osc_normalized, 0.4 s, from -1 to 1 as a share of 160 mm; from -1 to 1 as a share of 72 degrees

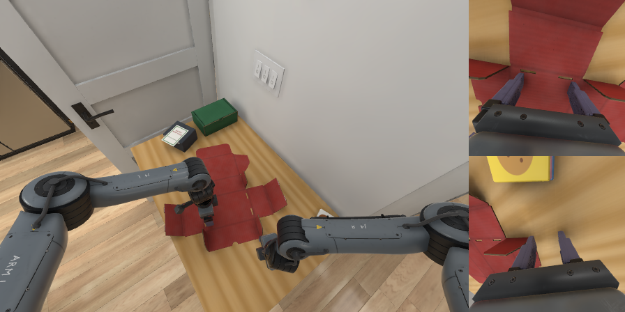R 363 -97 23, 24 8 -97, -92 -29 -26, 45. L 483 129 15, 0 0 -100, 95 31 0, 88. Base. Head 4 55. Camera 232 5 772, 58 4 -82, 6 -100 0

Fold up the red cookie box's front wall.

[0.086, 0.037, 0.070, 0.000, 0.000, 0.000, 0.05, 0.000, 0.000, 0.000, 0.000, 0.000, 0.000, -0.88, 0.000, 0.000, 0.000, 0.000, 0.000]
